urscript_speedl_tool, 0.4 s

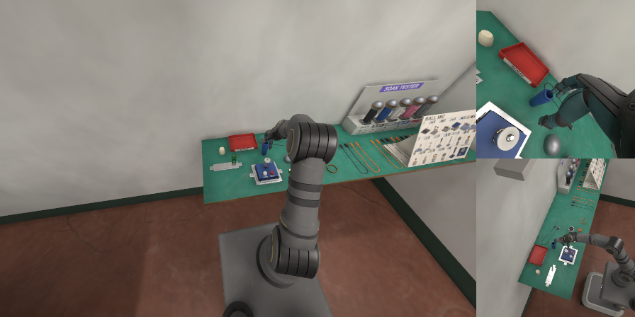R 164 614 602, 2 100 0, -13 0 99, 51, tips 12 7 105, 20 70 105, 5 71 106. Base. Camera 1558, 0 78 63, 100 0 0

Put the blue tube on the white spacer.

speedl(in_tool([-0.029, 0.123, 0.065, 0.02, 0.05, -0.39]), a=5)
rq_move(94)
set_thumb([0.000, 0.000, 0.000])
set_index([0.000, 0.000, 0.000])
set_middle([0.000, 0.000, 0.000])
set_base([0.000, 0.000, 0.000])
